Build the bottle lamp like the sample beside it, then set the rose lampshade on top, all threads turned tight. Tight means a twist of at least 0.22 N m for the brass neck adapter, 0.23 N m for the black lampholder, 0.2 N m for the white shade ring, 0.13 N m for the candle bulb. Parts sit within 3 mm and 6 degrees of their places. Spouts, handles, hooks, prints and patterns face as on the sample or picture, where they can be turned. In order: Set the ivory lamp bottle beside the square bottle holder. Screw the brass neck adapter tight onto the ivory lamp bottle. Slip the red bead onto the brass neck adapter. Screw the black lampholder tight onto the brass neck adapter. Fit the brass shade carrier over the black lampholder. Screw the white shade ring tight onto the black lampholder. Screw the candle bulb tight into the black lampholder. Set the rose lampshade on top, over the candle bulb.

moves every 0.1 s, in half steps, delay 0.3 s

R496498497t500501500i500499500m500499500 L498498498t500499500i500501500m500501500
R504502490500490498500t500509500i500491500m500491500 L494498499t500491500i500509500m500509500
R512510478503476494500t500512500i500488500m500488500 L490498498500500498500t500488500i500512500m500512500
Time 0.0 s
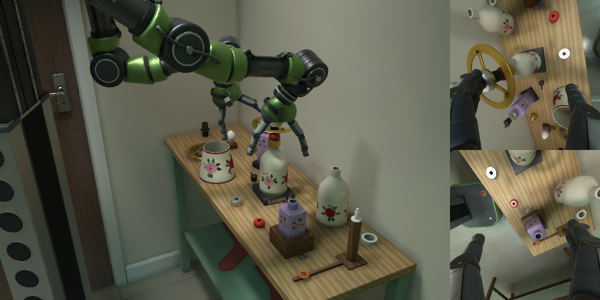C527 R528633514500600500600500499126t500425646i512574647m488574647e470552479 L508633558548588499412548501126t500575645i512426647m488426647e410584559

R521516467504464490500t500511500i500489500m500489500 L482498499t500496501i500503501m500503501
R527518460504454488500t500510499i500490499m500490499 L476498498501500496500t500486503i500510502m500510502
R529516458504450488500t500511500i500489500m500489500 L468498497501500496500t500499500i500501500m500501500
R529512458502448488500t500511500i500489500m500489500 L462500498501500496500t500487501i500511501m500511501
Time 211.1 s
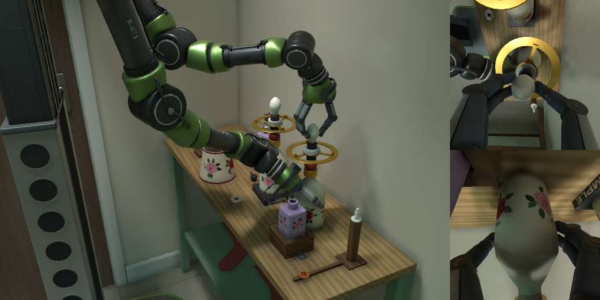C527 R552676522560573532452500588084t500450645i512551646m488551646e455584477 L553624523493600498597508522025t500521644i512478646m488479646e459570551

hold
hold
hold
hold
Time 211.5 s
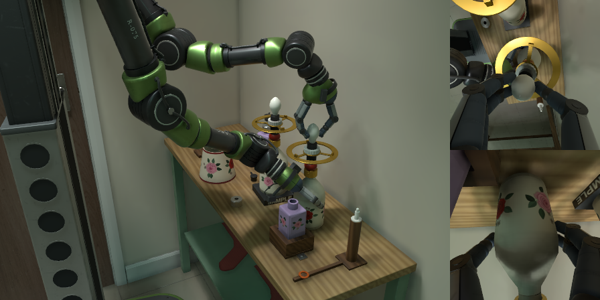C527 R552676522560573532452500588084t500450645i512551646m488551646e455584477 L553624523493600499600508505025t500521644i512478646m488479646e458571552

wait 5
Lt500489496i500511497m500510497
Lt500499500i500501500m500501500
L496494501500502500500t500501500i500499500m500499500
L496492501t500502500i500497500m500497500
L496472501t500502500i500496500m500496500
L496452501t500507500i500492500m500491500
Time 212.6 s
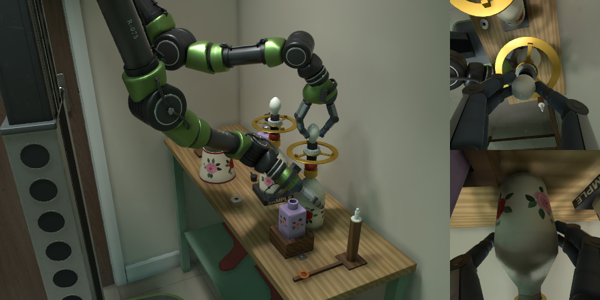C527 R552676522560573532452500588084t500450645i512551646m488551646e455584477 L553624523493600499600507505027t500523645i512478646m488478646e458571552

L495432503500498500500t500518500i500484500m500484500
L491428509500494500500t500526500i500478500m500477500
L481440531502484502500t500528500i500473500m500473500
L466460560504472503500t500524500i500474500m500472500
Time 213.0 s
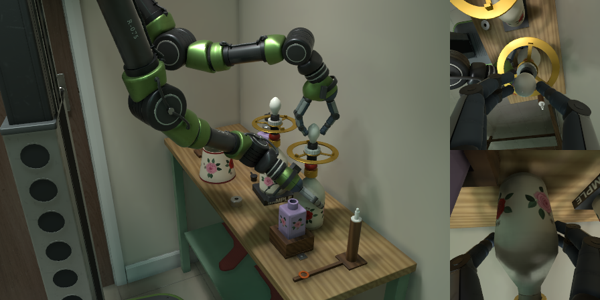C527 R552676522559574533452500588084t500450645i512551646m488551646e455584477 L553620523492600499600508504039t500528645i512472647m488472646e458571552

L450482589505462505500t500520500i500477500
L436498609507456505500m500486500
L428508620507452505500
L424514622507450505500
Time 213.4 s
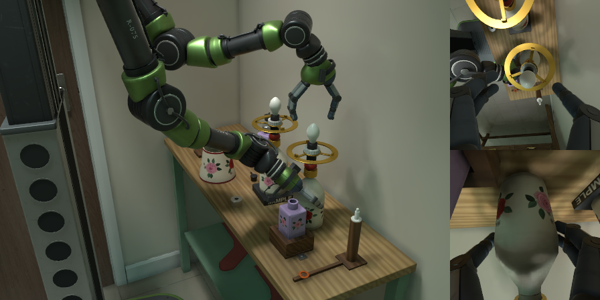C527 R552676522559574533452500588084t500450645i512551646m488551646e455584477 L550611529492600499599508513100t500560646i512442647m488441647e456573554

L421518619507450505500
L419520615509450507500
L416524610509450507500
L413528604509450507500
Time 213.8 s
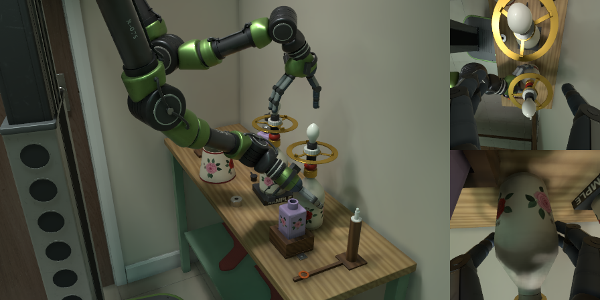C527 R552676522559574533452500588084t500450645i512551646m488551646e455584477 L540612547489599500592510538120t500569646i512432647m488432647e447578561

L410536599509450506500
L407544593509450506500
L407554587509450506500
L408562581509450507500
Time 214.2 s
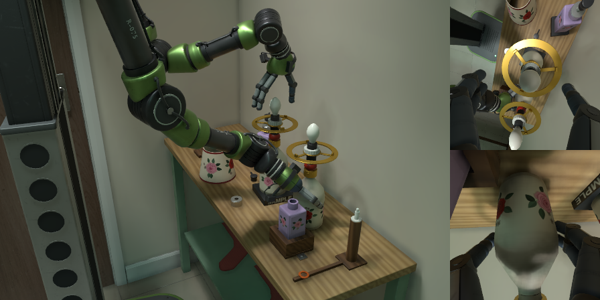C527 R552676522559574533452500588084t500450645i512551646m488551646e455584477 L527616565486599501577511562120t500569646i512431647m488431647e437582566

L411572575511452508500
L412582571511452508500
L415590568511452508500
L419594562511450508500
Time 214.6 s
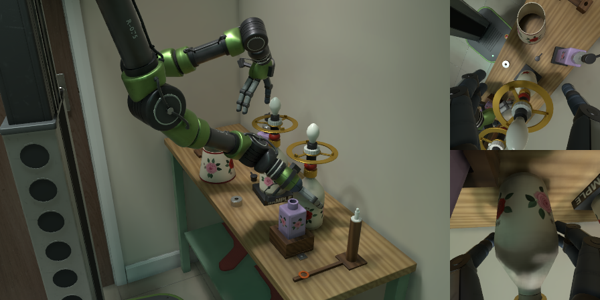C527 R552676522559574533452500588084t500450645i512551646m488551646e455584477 L513625579483598501557509581120t500569646i512431647m488431647e427585569

L422596559511450508500
L427596555511452506500
L436592549511458506500
L445586538509464506500
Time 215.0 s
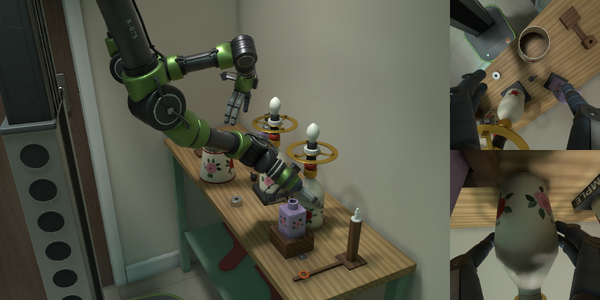C527 R552676522559574533452500588084t500450645i512551646m488551646e455584477 L500639590478598501533507594120t500569646i512432647m488431647e419586570

L459572526508474503500
L472556514506484503500
Rt500529497i500475499 L483536505
L490518500502496500500
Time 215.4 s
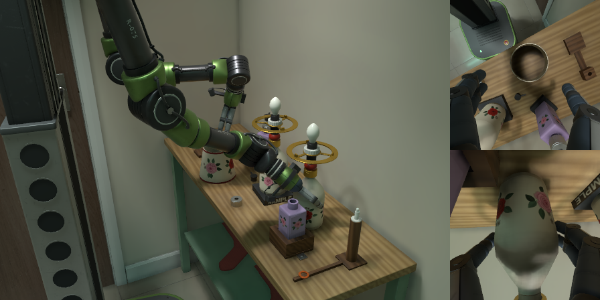C527 R552676522559574533452500588084t500450645i512551646m488551646e455584477 L490655598475597501509502600120t500569646i512432647m488432647e417586570

hold
L498500500
hold
hold
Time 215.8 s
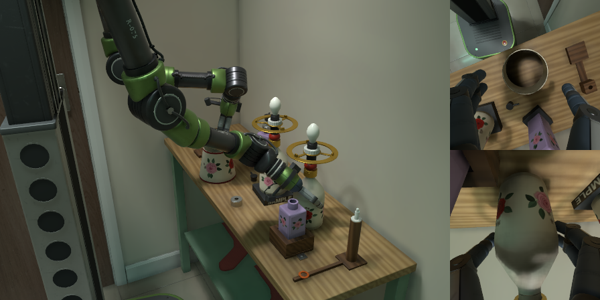C527 R552676522559574533452500588084t500450645i512551646m488551646e455584477 L488660599474597501505500600120t500569646i512432647m488432647e417586571

hold
hold
L500500498
hold
hold
L500500498
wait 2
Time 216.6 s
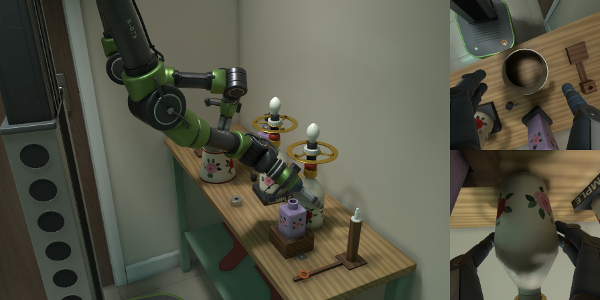C527 R552676522559574533452500588084t500450645i512551646m488551646e455584477 L488660599474597501505500600120t500569646i512432647m488432647e418586571

hold
L492520499
L484542498
L480564499
L478572499
L480566499
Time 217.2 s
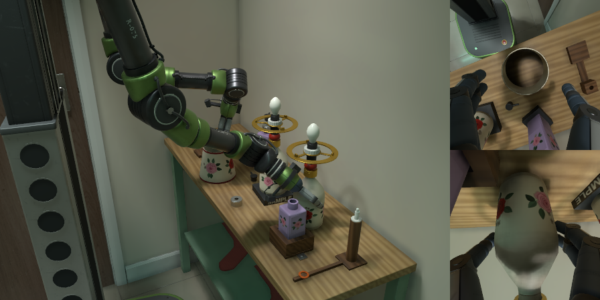C527 R552676522559574533452500588084t500450645i512551646m488551646e455584477 L487662599474597501505500600120t500569646i512432647m488432647e418586571

L484552499
L488532498
hold
hold
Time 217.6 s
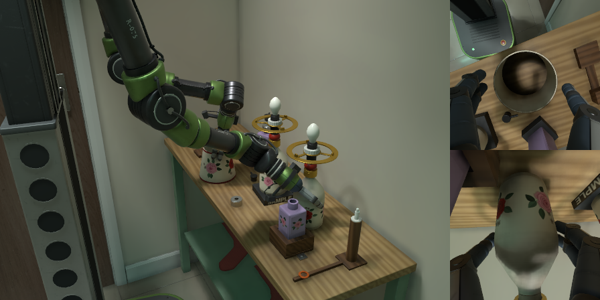C527 R552676522559574533452500588084t500450645i512551646m488551646e455584477 L484673599474597501505500600120t500569646i512432647m488432647e419586571

hold
hold
Lt500496500i500503500m500503500
Lt500488500i500511500m500511500
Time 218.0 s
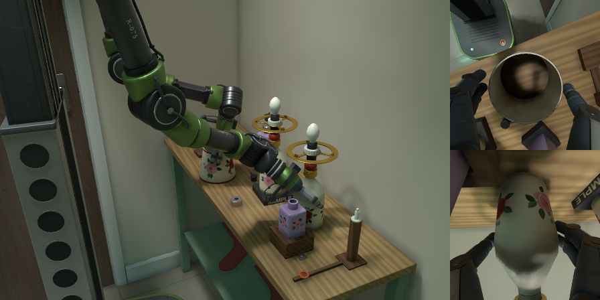C527 R552676522559574533452500588084t500450645i512551646m488551646e455584477 L484675599474597501505500600120t500569646i512432647m488432647e419586571

Lt500488500
Lt500491499i500510499m500510499
Lt500498500i500501500m500501500
L500498500t500495501i500502501m500503501
Lt500491501i500504501m500505501
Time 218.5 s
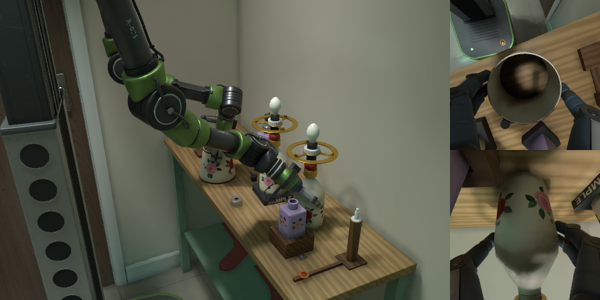C527 R552676522559574533452500588084t500450645i512551646m488551646e455584477 L484675599474597501505500600099t500558645i512443647m488442647e419586571

Lt500492501m500506501
L498498500500502500500t500491501i500507501m500509501
L498494500i500508501
L496474497500504500500
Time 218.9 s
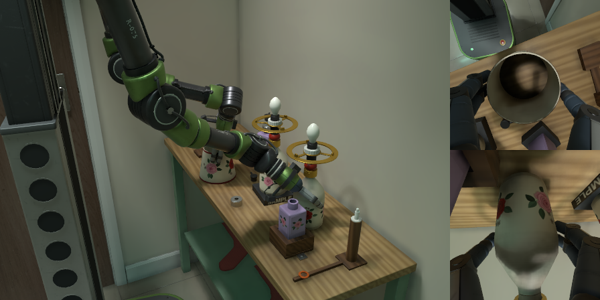C527 R552676522559574533452500588084t500450645i512551646m488551646e455584477 L484675599474597501505500600097t500556646i512442647m488441647e419586571

L497448491500506500500
L496418475498514500500
L497394457496524497500
L493382440494532499500
L493376428492536499500
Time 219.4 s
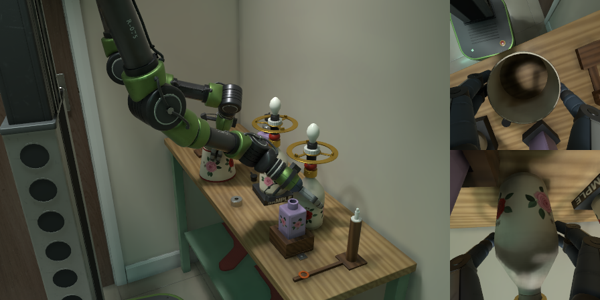C527 R552676522559574533452500588084t500450645i512551646m488551646e455584477 L484671599474597502508500600097t500556646i512443647m488442647e415587570

L494376420492538501500
L495376418492540501500
L497376417492540501500
L501376417492540501500
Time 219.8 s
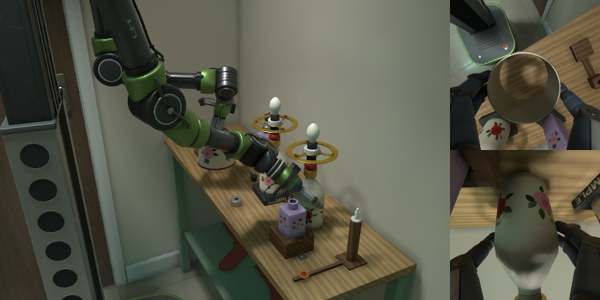C527 R552676522559574533452500588084t500450645i512551646m488551646e455584477 L483650588476597503526504596097t500556646i512443647m488442647e406587570

L505378416492540499500
L513378417494540499500
L521380418494542499500
L531382418494542499500
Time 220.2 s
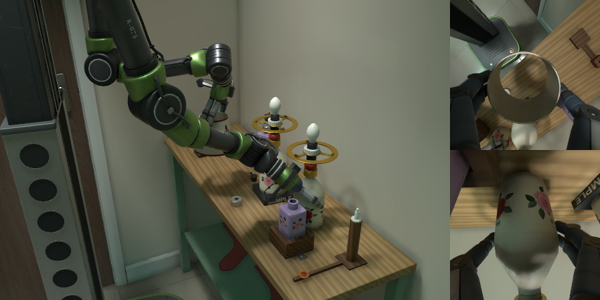C527 R552676522559574533452500588084t500450645i512551646m488551646e455584477 L483633577476597505545507589097t500556646i512443647m488442647e403587570

L543386420494542497500
L553390419496540497500
L565396421499540496500
L577402421499540496500
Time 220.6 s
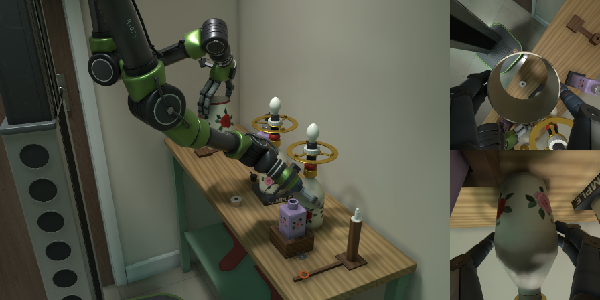C527 R552676522559574533452500588084t500450645i512551646m488551646e455584477 L487614564479597507564509577097t500556646i512443647m488442647e411587569

L587412423499540496500
L597422424501540496500
L605432425501538494500
L612442429503538494500
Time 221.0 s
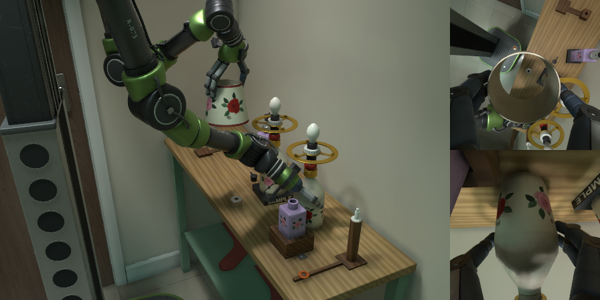C527 R552676522559574533452500588084t500450645i512551646m488551646e455584477 L497598552482598510579508561097t500556646i512443647m488442647e426585562

L618454431505536495500
L622464432505536495500
L626476435507536495500
L629486439507536493500
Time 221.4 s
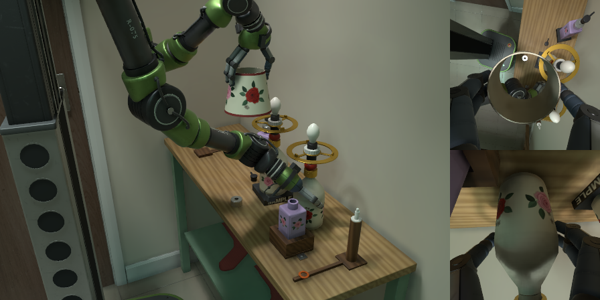C527 R552676522559574533452500588084t500450645i512551646m488551646e455584477 L514588540487598515590505543097t500556646i512443647m488442647e442579554

L626498445507534495500
L621508450507532495500
L602524459507530497500
L578538470507526497500
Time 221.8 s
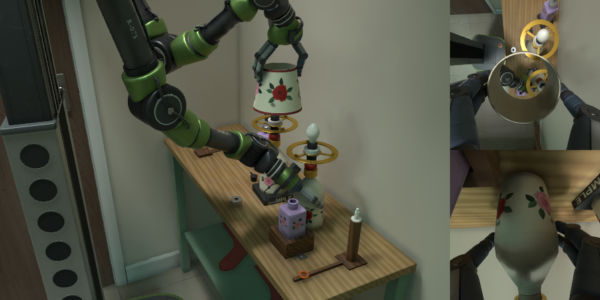C527 R552676522559574533452500588084t500450645i512551646m488551646e455584477 L537584529493597521597502522096t500556646i512443647m488442647e456571546

L547562481
L522580491
L507590497
L500586502
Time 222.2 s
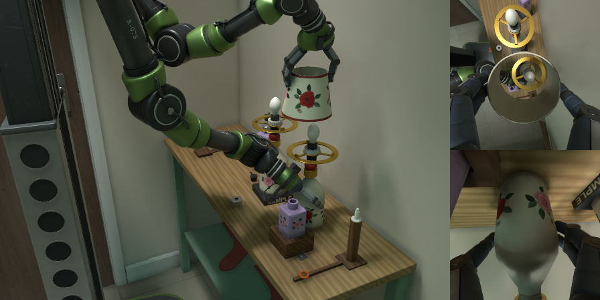C527 R552676522559574533452500588084t500450645i512551646m488551646e455584477 L551588523497597526600501509096t500556646i512443647m488442647e463565543

L498572502
L496556501t500491501i500506500m500509501
L496534499
hold
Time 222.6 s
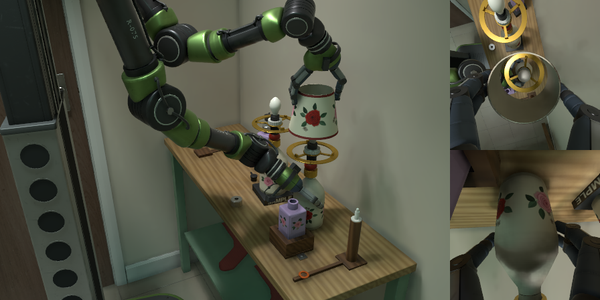C527 R552676522559574533452500588084t500450645i512551646m488551646e455584477 L553601523498596526600500507096t500556646i512443647m488442647e460567544

hold
L498500502
hold
hold
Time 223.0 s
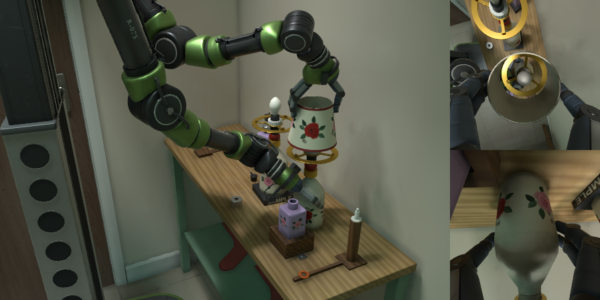C527 R552676522559574533452500588084t500450645i512551646m488551646e455584477 L553607523498597526600500507096t500556646i512443647m488442647e459568545

hold
hold
L496498501
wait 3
L500508500500494500500
L502518500500488500500
L502528500500486500500
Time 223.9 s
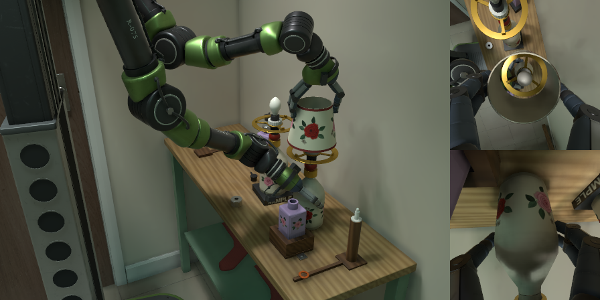C527 R552676522559574533452500588084t500450645i512551646m488551646e455584477 L553607523498597526600500507096t500556646i512443647m488442647e459568545

L500532500
L498532500500494498500
L498528500
L498520500
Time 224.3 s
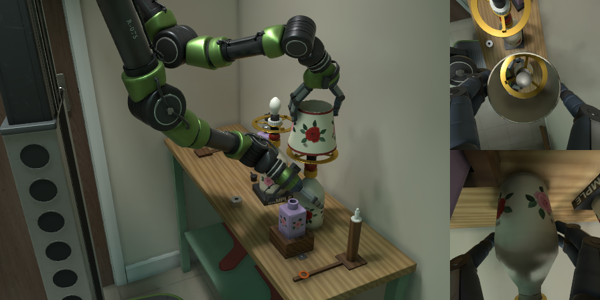C527 R552676522559574533452500588084t500450645i512551646m488551646e455584477 L553612523496597526599500513096t500556646i512443647m488442647e460568544

hold
hold
hold
hold
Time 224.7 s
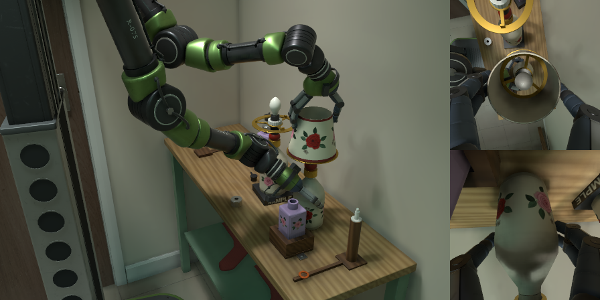C527 R552676522559574533452500588084t500450645i512551646m488551646e455584477 L553615523497597526599500514096t500556646i512443647m488442647e460568544

Rt500515499i500487500m500487500 Lt500495500i500503500m500504500
Rt500501500i500500501m500500501 Lt500499500i500499500m500499500
Rt500498500i500501500m500501500 Lt500502500i500498500m500498500
R494496497t500497500i500503500m500502500 L496496499t500503500i500497500m500497500
R485484492t500497500i500503500m500503500 L497480495t500504500i500497500m500497500
R474468486t500492500i500507500m500507500 L500460490500500500500t500509500i500493500m500493500
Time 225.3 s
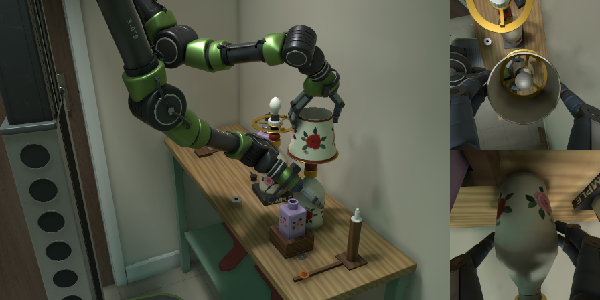C527 R552676522559573533452500588088t500448645i512553646m488553646e455584477 L553615523497597526599500514099t500557645i512442647m488440647e460568544

R459448477t500485500i500514500m500516500 L501432482t500513500i500489500m500488500
R446432471t500482500i500516500m500517500 L501412478t500511500i500490500m500491500
R440426468t500487500m500512500 L500404476
R442428469t500493500m500504500 L500408476
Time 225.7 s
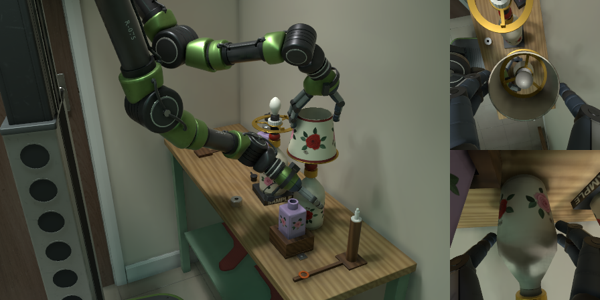C527 R550674521559574533452500588098t500443645i512558646m488558646e449585473 L553612522497597526599500514111t500564646i512437647m488435647e461567543

R449438474 L501420480t500501500
R461452480 L500436486
R474468488 L499458492
L499476496
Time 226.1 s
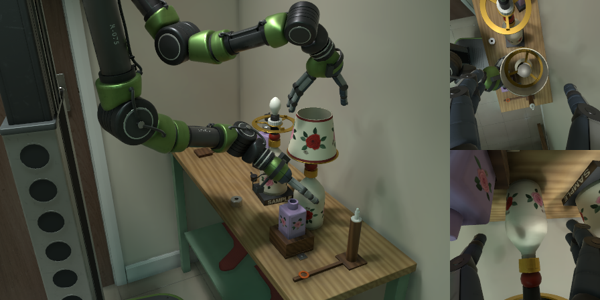C527 R541663516559574533452500588126t500427645i512572646m488573646e437587463 L554598518497597526599499514126t500573646i512428647m488428647e464563540

hold
hold
hold
hold
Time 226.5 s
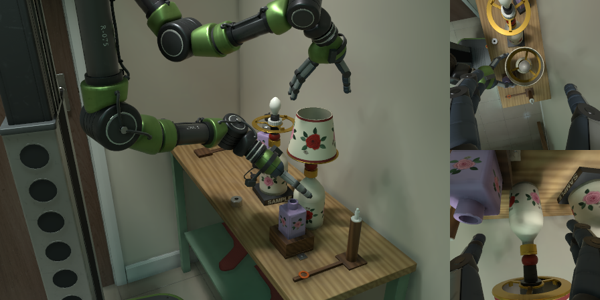C527 R537658514559574533452500588126t500427645i512572646m488573646e433587460 L554591516497597526599500514126t500573645i512428647m488428647e465562539

hold
hold
hold
hold
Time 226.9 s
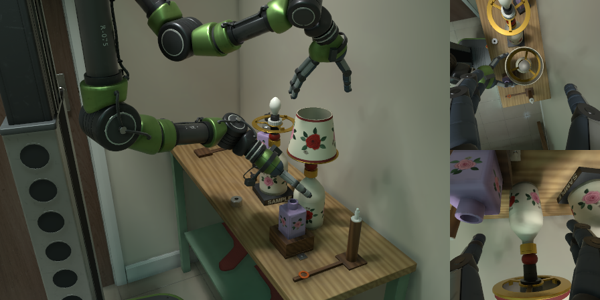C527 R537658514559573533452500588126t500427645i512572646m488573646e433587460 L554591516497597526599500514126t500573645i512428647m488428647e466562539

hold
hold
hold
hold
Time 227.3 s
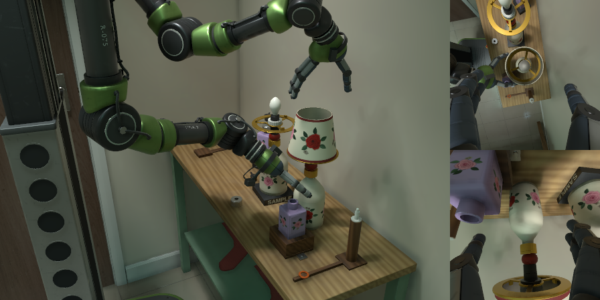C527 R537658514559573533452500588126t500427645i512572646m488573646e433587460 L554591516497597526599500514126t500573645i512428647m488428647e466562539

done
